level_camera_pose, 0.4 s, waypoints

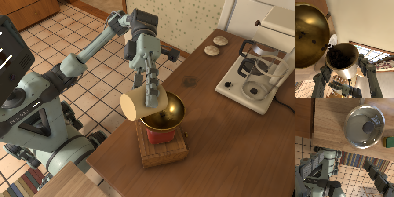R -366 422 20, 0 100 0, -63 0 -78, 116. L -15 333 232, 0 23 -97, 43 -88 -20, 63. Camera 1537, -2 80 60, 100 2 0
R408606255500600500437500422116 L496583308500523403543412480063

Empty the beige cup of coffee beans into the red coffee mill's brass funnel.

R409606255 L499584310496505400563423494049
